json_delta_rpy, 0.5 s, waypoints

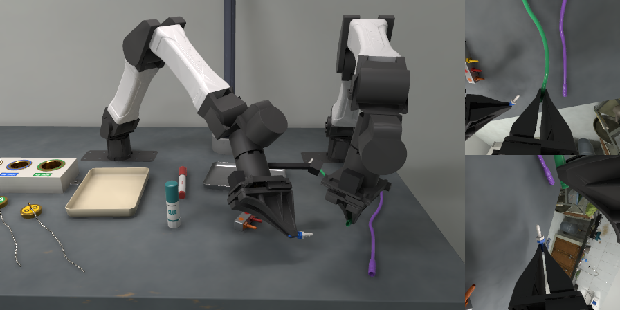R 485 123 56, 74 24 -63, 50 43 75, 5. L 465 232 74, 1 -17 -99, 59 80 -13, 7. Camera 1087 35 477, -91 -2 -42, -2 100 0

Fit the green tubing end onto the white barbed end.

{"right": {"position": {"x": -11.0, "y": 9.9, "z": 9.8}, "rotation": {"roll": 1.4, "pitch": -16.9, "yaw": -1.1}, "grip": 0.04}, "left": {"position": {"x": -10.2, "y": 13.2, "z": 13.0}, "rotation": {"roll": 3.3, "pitch": -4.1, "yaw": -19.2}, "grip": 0.07}}
